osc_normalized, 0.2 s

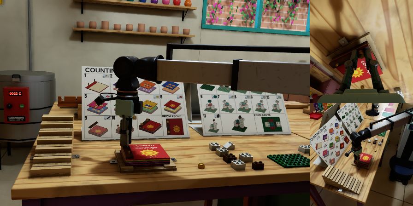R 738 -486 918, 0 0 -100, -44 -90 0, 19. Camera 870 413 1202, -23 -96 -17, -97 23 5

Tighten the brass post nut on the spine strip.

[-0.001, 0.002, 0.004, 0.000, 0.000, 0.000, 0.26]
